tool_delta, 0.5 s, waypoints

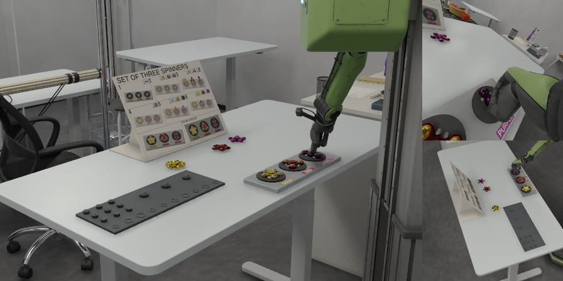R 330 639 1789, -14 99 4, 23 -1 97, 0, tips 17 41 105, 19 52 107, 6 43 74, -10 40 66. Camera 668, 0 32 95, 100 0 0

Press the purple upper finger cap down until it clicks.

R500496507501501499500t502511494i502490494m500500497r500500497
